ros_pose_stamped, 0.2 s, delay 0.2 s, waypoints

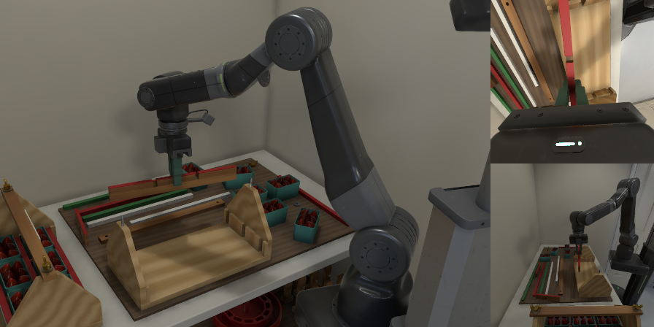R 448 349 209, -12 -1 -99, -98 -17 12, 12. Base. Camera -676 552 834, 85 -29 -45, -29 -95 5
pose: {position: {x: 0.4479, y: 0.3487, z: 0.2087}, orientation: {x: 0.765, y: -0.641, z: -0.044, w: 0.044}}
gripper: {position: 0.0116}
base: {forward: 0.0000, left: 0.0000, turn_left: 0.000}

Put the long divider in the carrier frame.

pose: {position: {x: 0.3884, y: 0.3252, z: 0.2487}, orientation: {x: 0.738, y: -0.667, z: -0.069, w: 0.076}}
gripper: {position: 0.0064}
